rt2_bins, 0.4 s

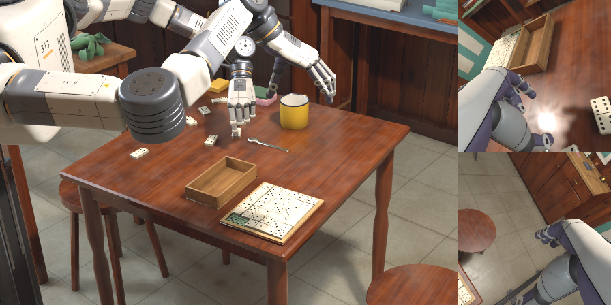R 624 17 375, 0 0 -100, 100 0 0, 96, tips 15 -12 123, 21 106 124, 4 106 125, -13 107 122, -28 104 102. L 428 460 59, 1 -10 -99, -7 99 -11, 38, tips 15 -11 125, 16 -83 125, 6 -43 74, -10 -40 66, -21 -39 60. Base. Camera 687 -1289 983, -14 86 -49, 99 13 -5

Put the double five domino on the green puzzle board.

0 128 128 128 128 128 128 0 128 128 128 128 128 128 128 128 128 128 128 128 128 128 128 121 171 115 141 130 128 155 128 128 128 128 128 128 128 128 128 128 128 128 128 128 128 128 128 128
